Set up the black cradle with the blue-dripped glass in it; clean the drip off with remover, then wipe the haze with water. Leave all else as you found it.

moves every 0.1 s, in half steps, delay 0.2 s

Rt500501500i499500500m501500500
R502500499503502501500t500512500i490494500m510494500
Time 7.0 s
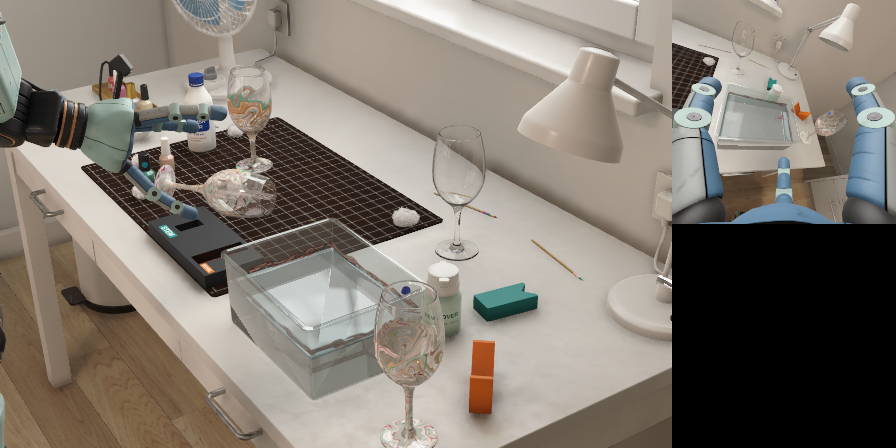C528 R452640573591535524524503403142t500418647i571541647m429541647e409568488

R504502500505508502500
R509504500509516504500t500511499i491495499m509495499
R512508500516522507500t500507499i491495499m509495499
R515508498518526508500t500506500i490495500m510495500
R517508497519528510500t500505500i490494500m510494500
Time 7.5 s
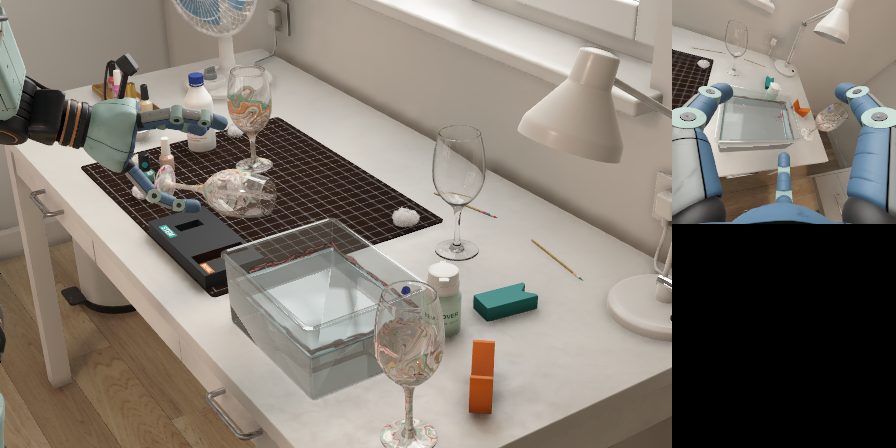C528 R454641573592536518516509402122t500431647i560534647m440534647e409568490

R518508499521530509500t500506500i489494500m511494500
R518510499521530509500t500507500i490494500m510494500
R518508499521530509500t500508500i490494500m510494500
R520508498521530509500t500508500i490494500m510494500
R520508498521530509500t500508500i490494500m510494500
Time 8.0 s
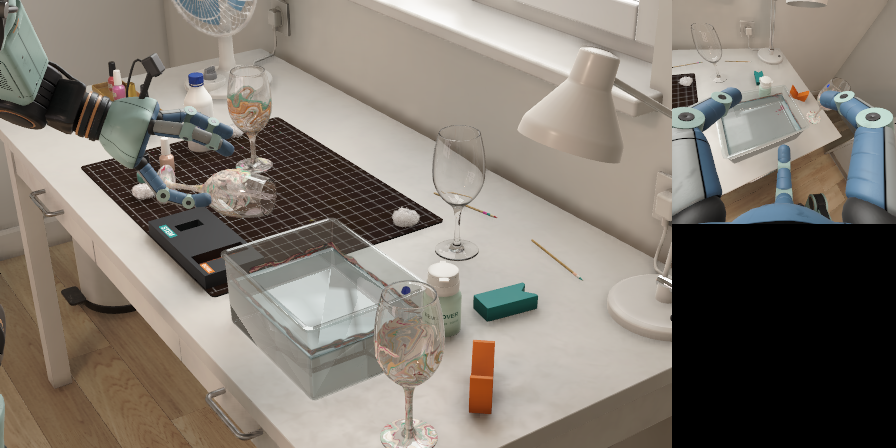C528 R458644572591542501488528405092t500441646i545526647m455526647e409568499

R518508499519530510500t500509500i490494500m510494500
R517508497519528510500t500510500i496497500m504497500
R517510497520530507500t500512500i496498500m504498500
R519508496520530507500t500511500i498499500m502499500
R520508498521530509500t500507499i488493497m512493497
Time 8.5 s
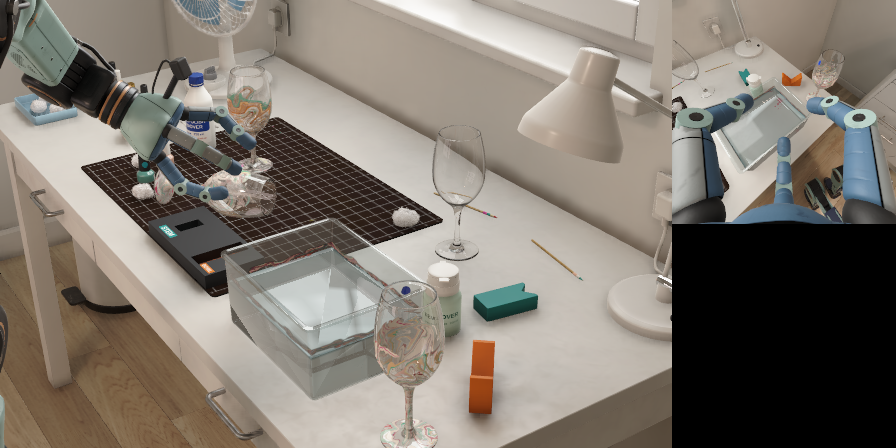C528 R463646571584552485459542419064t500455647i533519647m467519647e409569505

R520508498521530509500t500504500i499499500m501499500
R519508496521530509500t500509498i489494497m511494497
R519508496521528509500t500501500i505503501m495503501
R520508498520528507500
R520510498520530507500t500496501
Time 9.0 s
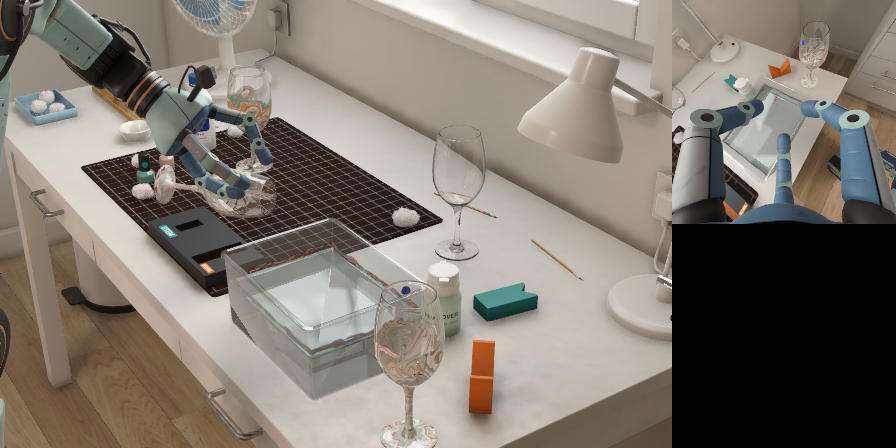C528 R468649570573563473435551444043t500467646i525514645m475514645e411570509

R519510496517532506500
R520508496519532505500
R521508497518532504500
R520510496518532504500
R521512497518532504500
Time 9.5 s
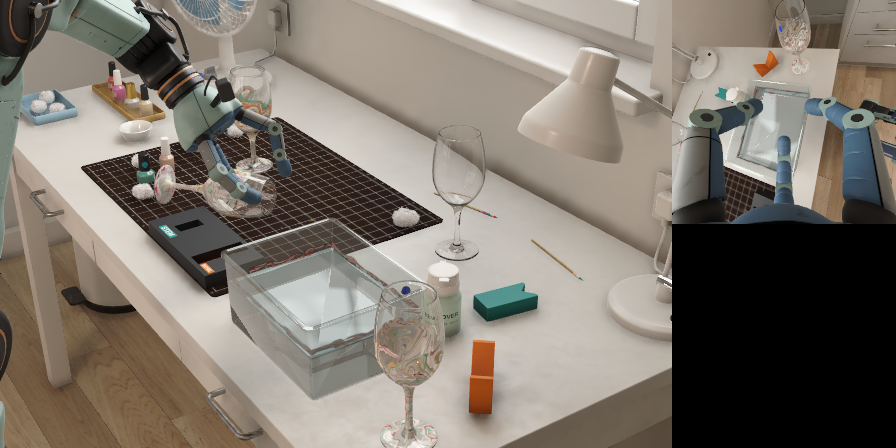C528 R473651569560572466420554476055t500464646i531518646m469518646e414571513

R521510497517532502500
R522510495516532500500
R522510495516532500500
R523510496516534500500
R521510497516534500500
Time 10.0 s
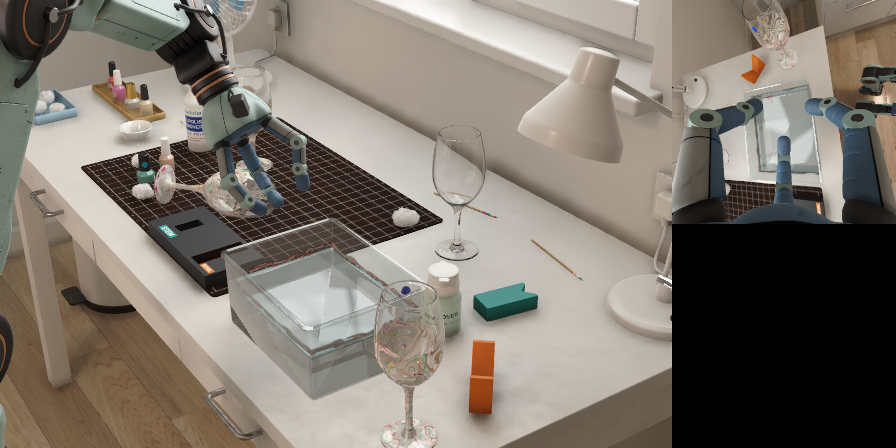C528 R479655568546580461416554510055t500464646i531518646m469518646e417573516

R520512496516534500500
R522512495515534498500
R523510496515534498500
R523510496516532500500
R522510495516532500500
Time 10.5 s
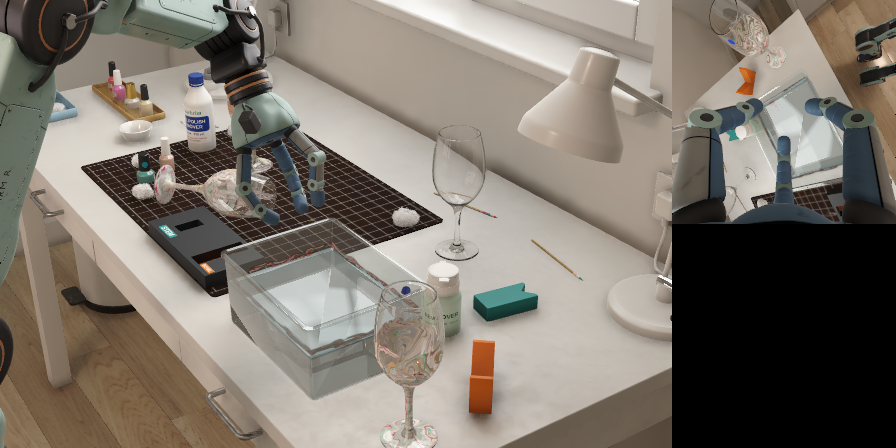C528 R484658567533586461425550544055t500464646i531518646m469518646e422576519

R516508496511524499500
R506504499504512500500
hold
R500500500
hold
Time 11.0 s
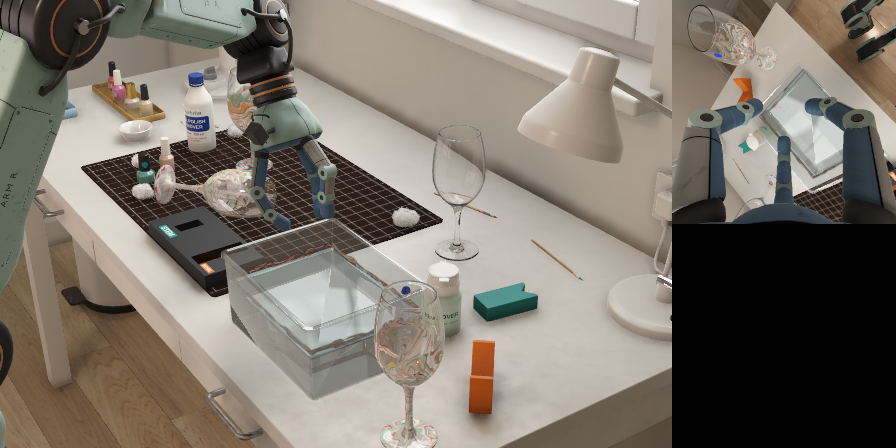C528 R488660566525589463437544564055t500464646i531518646m469518646e425578520

R506502499504508500500
R514508497509522500500
R522512495513532499500
R525512495516534500500
R523510496516534500500
R522512495515534498500
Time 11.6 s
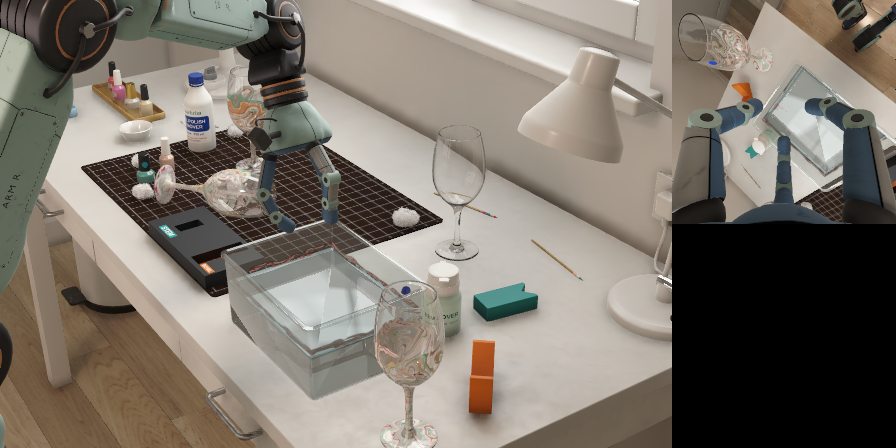C528 R491662566520591465447540574055t500464646i531518646m469518646e428579521

R522512495513534499500
R524512494514534501500
R527514494516534500500
R527514494513534499500
R527514492513534499500
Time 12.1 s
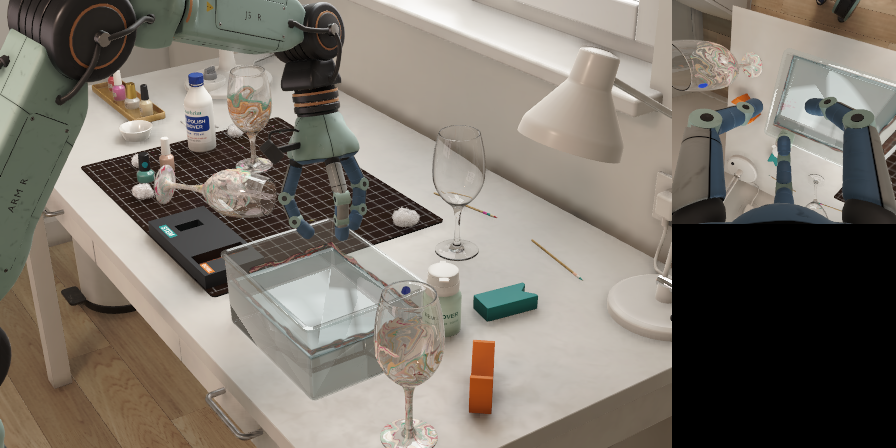C528 R497665565510596473474528592055t500464646i531518646m469518646e432581521

R528516493513534499500
R530516492513534499500
R530516492513536499500
R530516492513536499500
R533518493512534500500
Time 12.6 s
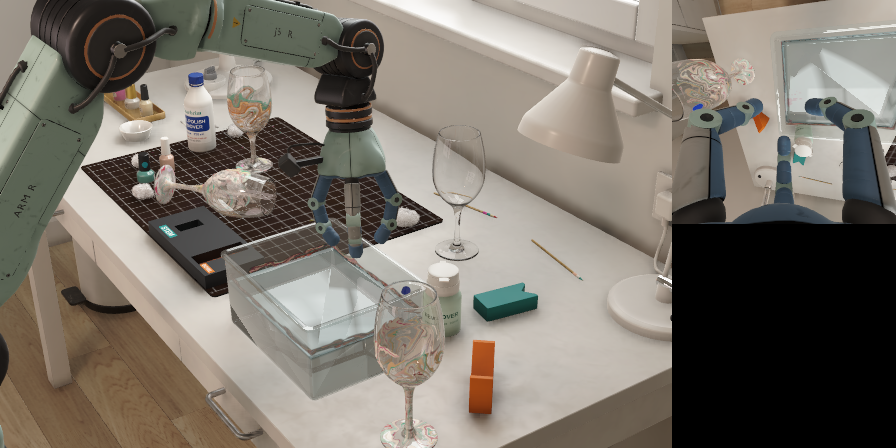C528 R505669563503599484506516599055t500464646i531518646m469518646e438584520

R535520492512534500500
R533518493513534499500
R532518491513536499500
R534518490512536500500
R535520492512534500500
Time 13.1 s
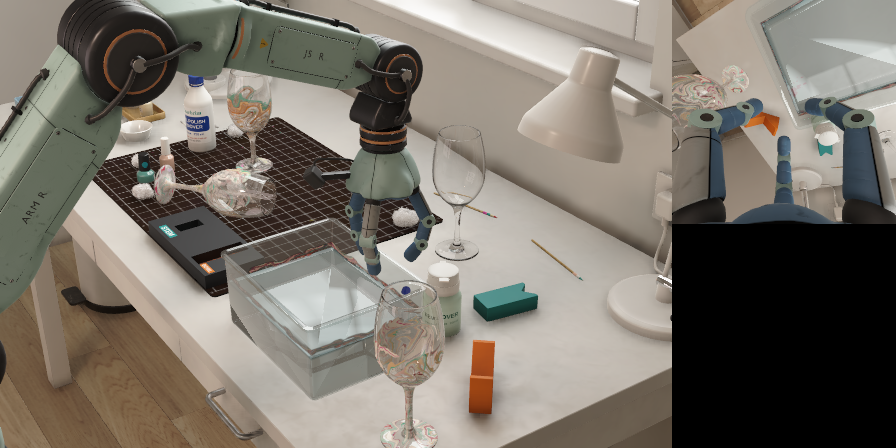C528 R513674562499600496538505592055t500464646i531518646m469518646e444587519

R533520493512534500500
R536520491512536500500
R541522491513536499500
R549528489513534499500
R555530488512534500500
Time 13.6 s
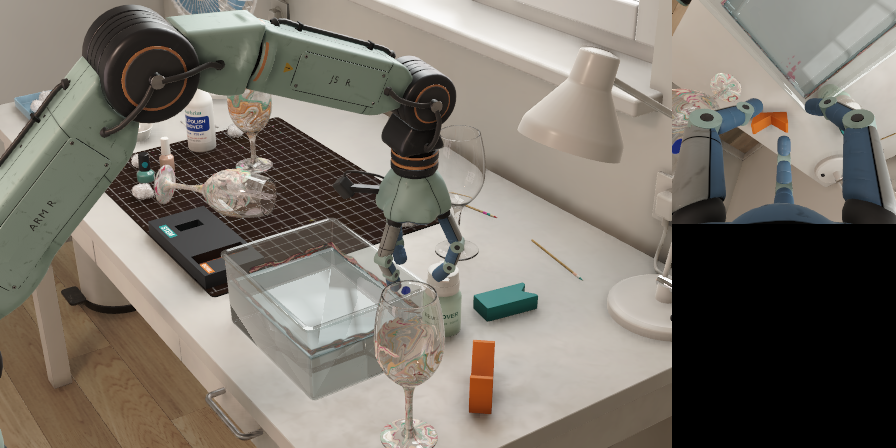C528 R523679560498600507567496574055t500464646i531518646m469518646e450592517

R561536487513536502500
R568538487514536501500
R566544486512532500500
R556550489509526500500
R535548497506516499500
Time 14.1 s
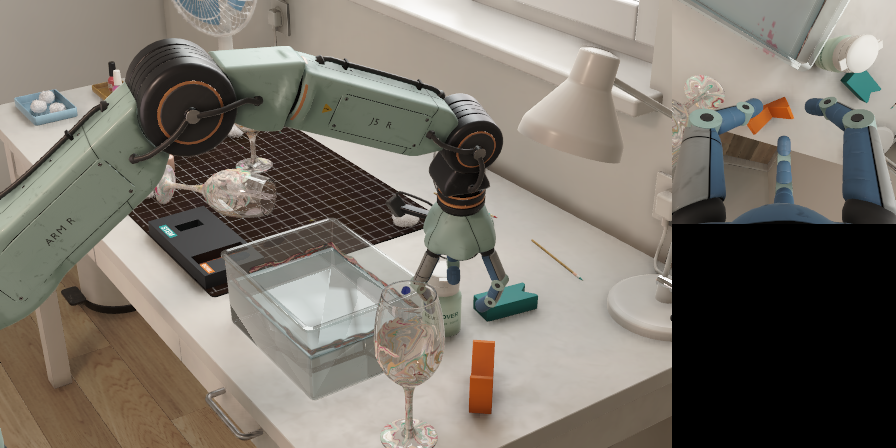C528 R539688557501598520588490547055t500464646i531518646m469518646e460601515

R515542503
R504528503
R499514503
R500504500
hold
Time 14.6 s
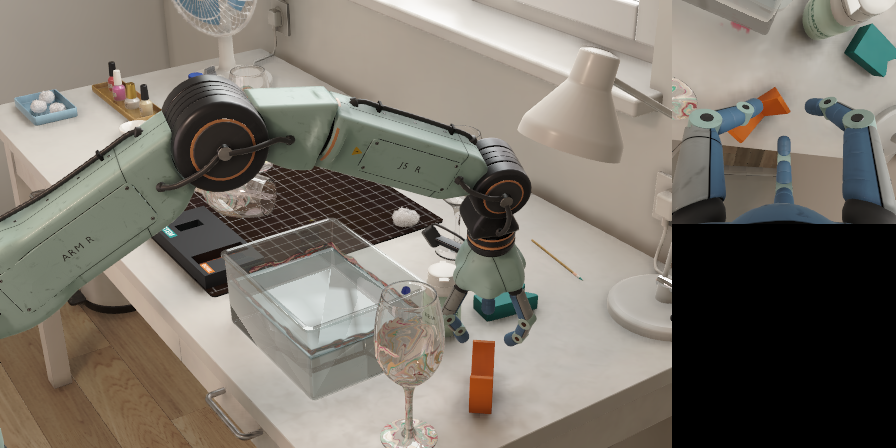C528 R547699556503597524593488535055t500464646i531518646m469518646e467610515

hold
R500502500
R499514503500502500500
R500530504500504500500
R501542506
R501546506502502499500
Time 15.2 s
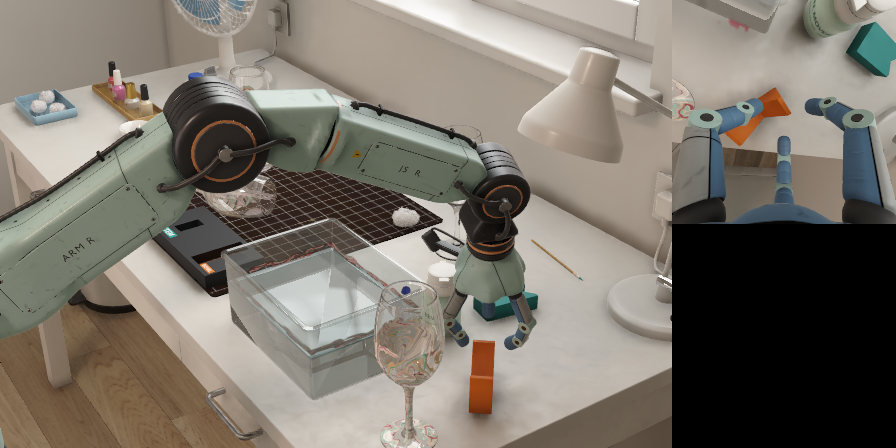C528 R547701557504597524593488535055t500464646i531518646m469518646e467611515

R501540506
R502528503500500500500
R501516502
hold
hold
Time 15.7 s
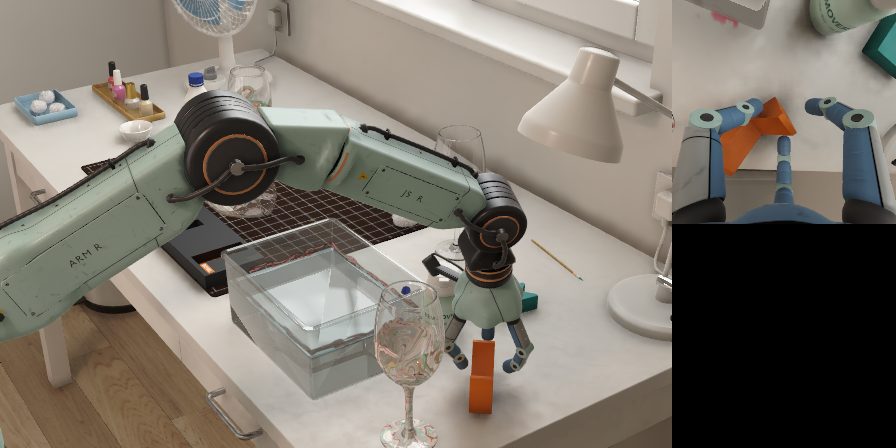C528 R548712558504597524594488533055t500464646i531518646m469518646e469615517

Rt500505500i495497500m505497500
Rt500511500i490494500m510494500
Rt500511500i490494500m510494500
Rt500511500i490494500m510494500
Rt500497500i490494500m510494500
Rt500503499i496498498m505497498
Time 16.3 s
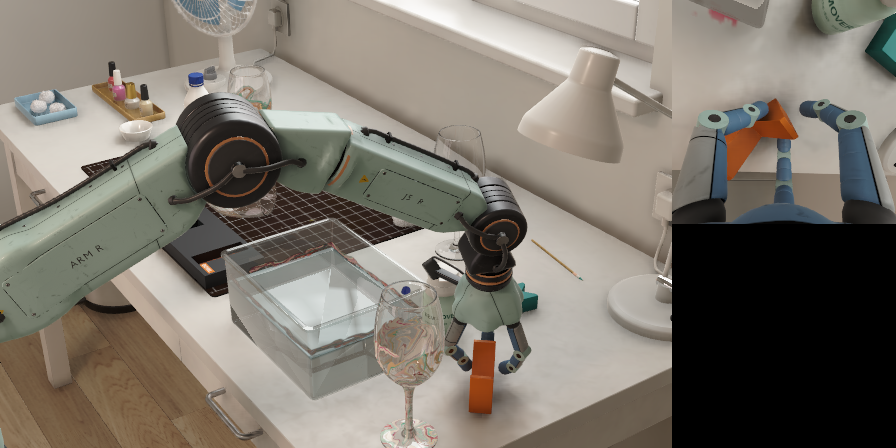C528 R548712558504597524594488533038t500473647i523513647m477513647e470616517

Rt500510495i491495494m511493493
Rt500520491i486492489m516490489
Ri486492491m516488490
Rt500518493m516486490
Rt500513495i493495497m511487493
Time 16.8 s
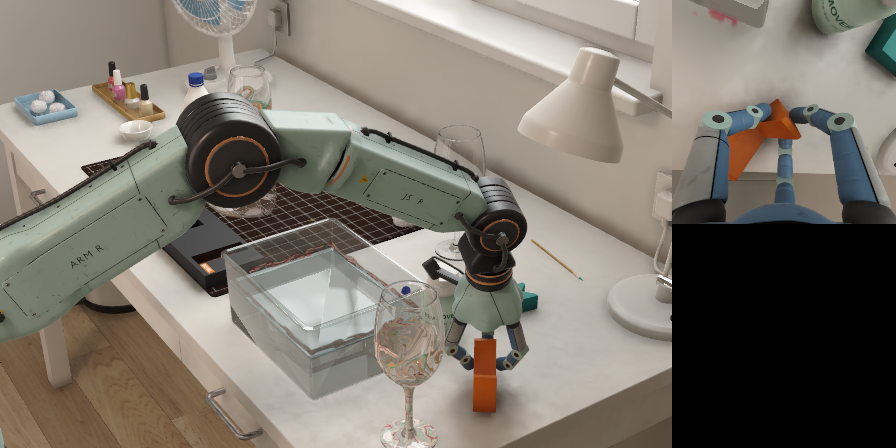C528 R548712558504597524594488533024t500476646i513508643m483513645e470616517

hold
hold
R500484500t500514495m511486493
R500466500
R497446499
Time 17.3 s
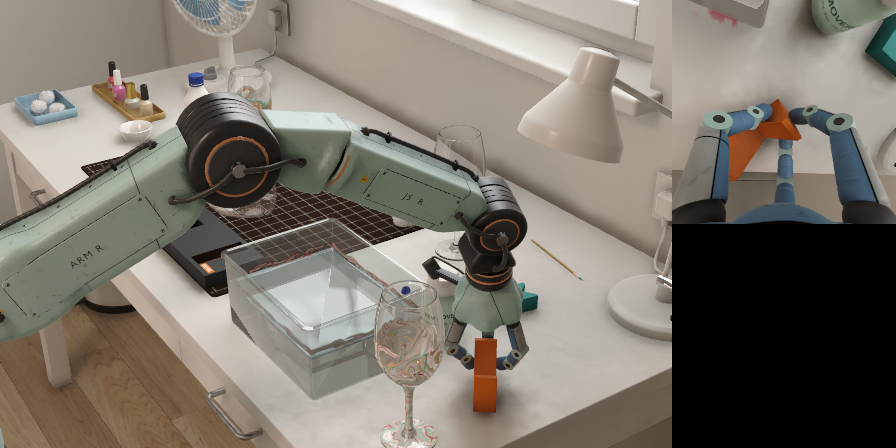C528 R548712558504597524594488533024t500476646i512508643m483513645e470616517

R493432499500502500500
R488416502500508500500t500517493i493494496m514485491
R480408502498512501500t500519492i490493494m516483489
R476402502498514501500t500520490i488491492m518482487
R474400503499514503500i489491493
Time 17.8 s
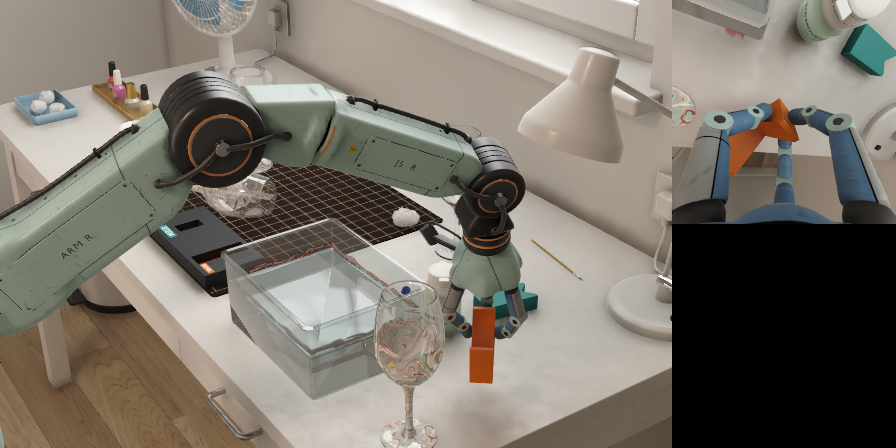C528 R546697558505597524594488530023t500476646i512507643m482512646e465608516

R474402503499514503500m518481487
R472404504497516502500i490492494
R463406504497518502500
R453410506499520503500
R444416506499524503500
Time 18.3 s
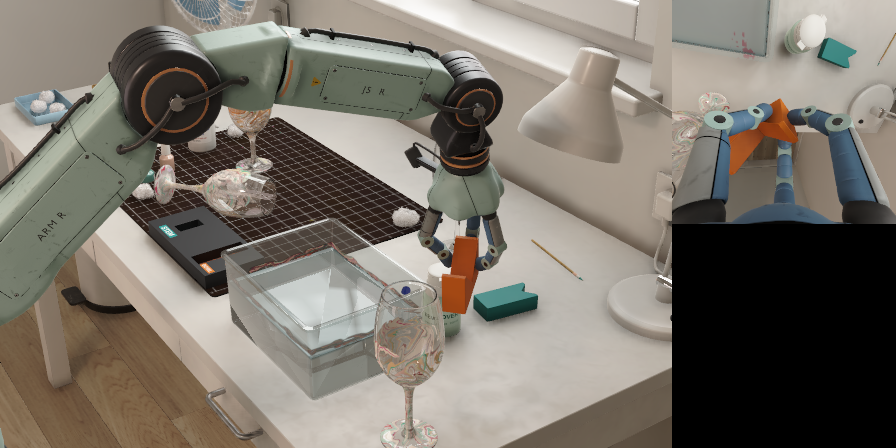C528 R539670559507597522598489517022t500476646i511507642m482512646e454595514

R435428506497526502500
R425454510497530502500
R421488510497532504500i491492495m517480487
R433532507497530504500
R448566506497528504500
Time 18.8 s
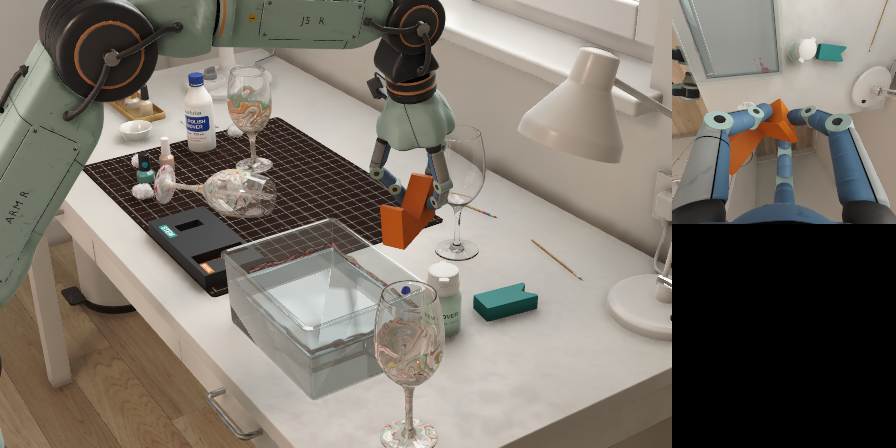C528 R523650561510598518599490494022t500476646i511507642m482512646e438581511

R460580506497524504500
R468578504499518503500
R477560504498512501500
R485538502498508501500i492493495
R492520502
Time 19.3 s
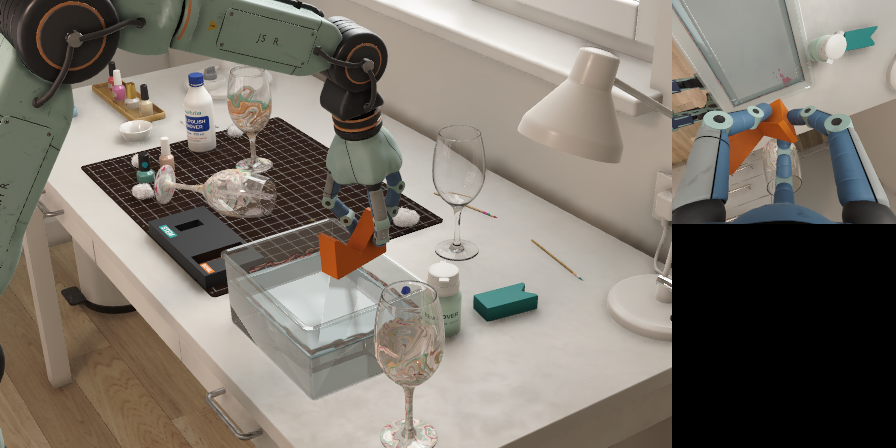C528 R509666562512598514595493470022t500476646i510506642m481511646e431577510

R498506501500502500500
hold
Ri493493495m517480487
hold
B501503502
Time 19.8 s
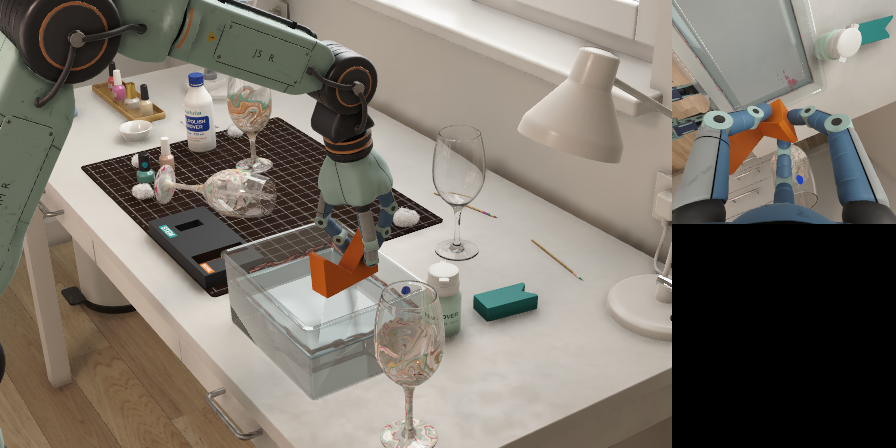C528 R507671562512598512594493466023t500476646i511506642m481511646e431577510

Rt500521490i494493496 B503508506
B506513511
R499500503 B509518515
B511523519
B512527523
B513530525
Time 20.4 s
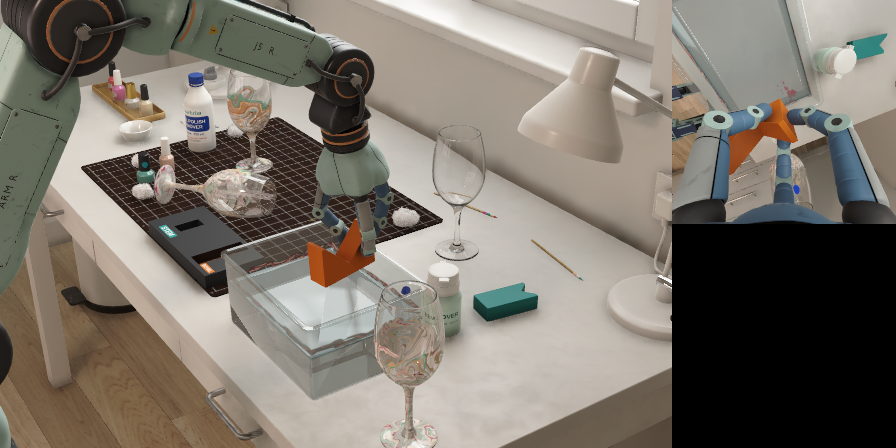C528 R506671571512598513595493469023t500476646i511506642m481511646e432577517

Ri495493497m517479487 B514533527
B515536529
B516537531
B516537531
B516536530
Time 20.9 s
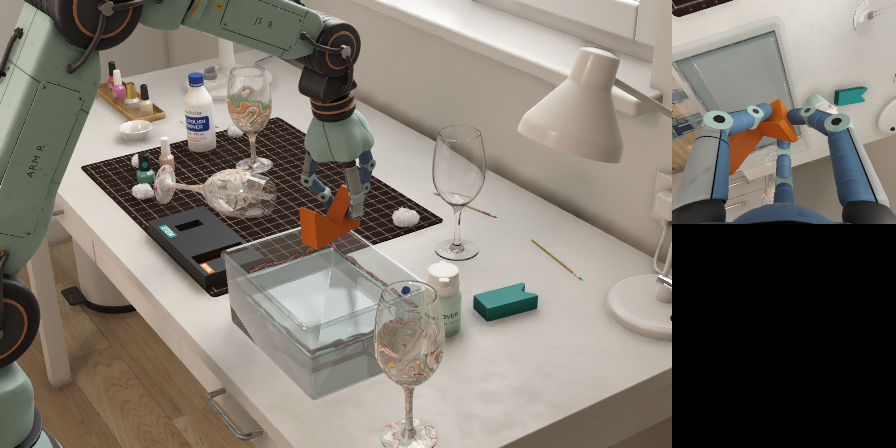C528 R501671599511598514597493478023t500476646i511506643m481510646e432577538

B515534528
R499498498501500502500 B514533527
B513530525
B512526522
Ri496493497 B510522518
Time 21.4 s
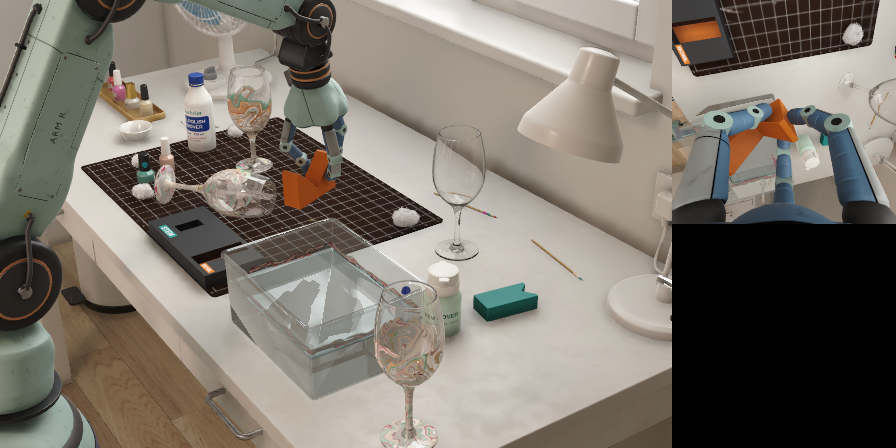C528 R491671631508599515599493489023t500476646i511506643m481510646e430577562

R502500499 B508517514
B505512510
B503507506
hold
hold
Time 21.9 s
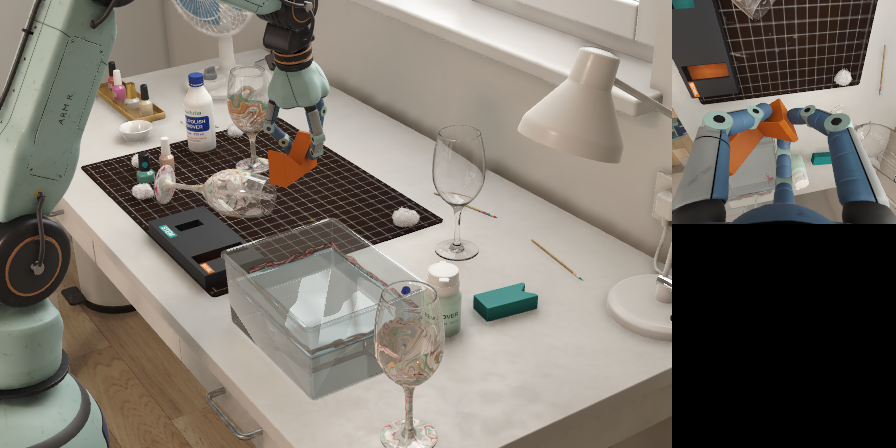C528 R484671648507599515600493496023t500476646i511506643m481510646e427577576

R492506498500504500500
R480514497498512501500
R463526495498520501500
R449536491498524501500
R434548489497528502500
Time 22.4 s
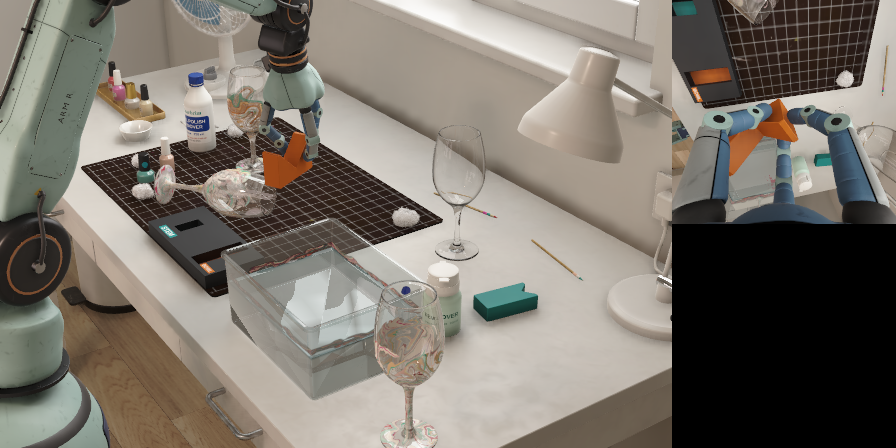C528 R482673649508599515599494492023t500476646i511506643m481510646e427577576

R426554486497530502500
R424556487497532502500
R431554488497532502500
R449556491497526502500
R468554495497518502500i497493497
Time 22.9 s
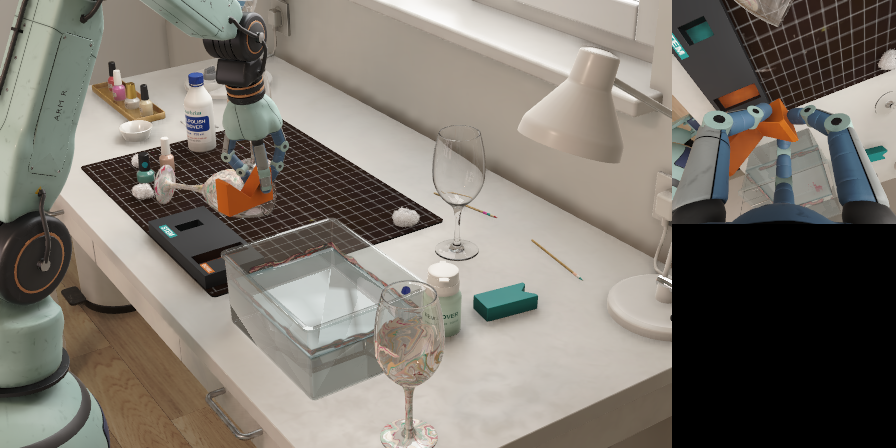C528 R464686646510599510594494466023t500476646i511506643m481510646e422575576

R485546497
R496534500
R500518500
hold
R501500497
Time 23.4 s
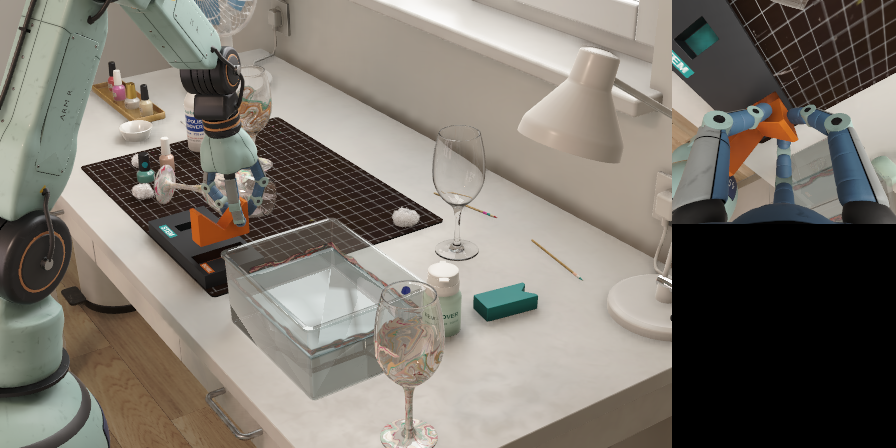C528 R456699644510599506588494453023t500476646i512506643m481510646e423578581

hold
R500500500
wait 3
Rt499522489i498493498
R499498503
hold
hold
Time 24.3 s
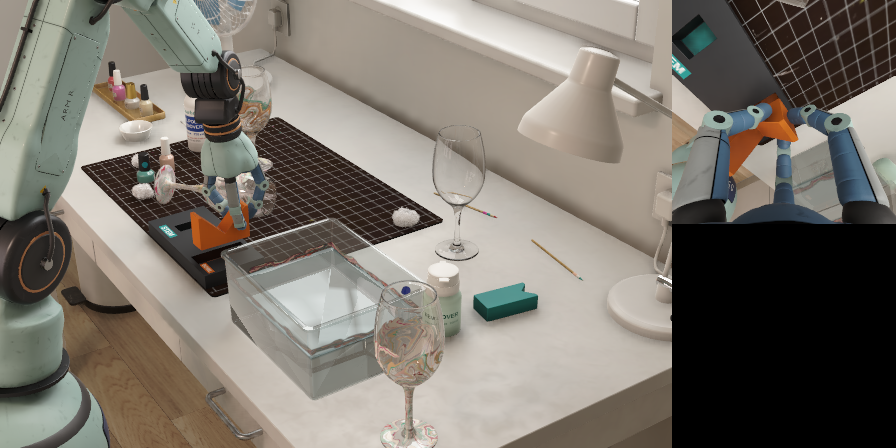C528 R456700644510599506588494453023t500476646i512506643m481511646e424578582

hold
R499502498504502500500
R498506497511502503500
R500508496515500506500t499522489i496495498
R500510496519500505500
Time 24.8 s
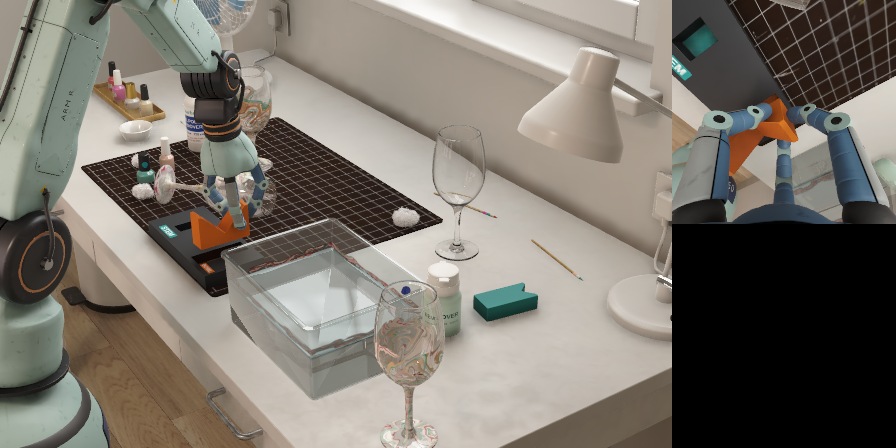C528 R456700644510599507588494453023t500476646i512505643m481511646e423578582

R500510496521500504500
R498508497519500505500
R498508497515502506500
R501508497508502502500
R501508497
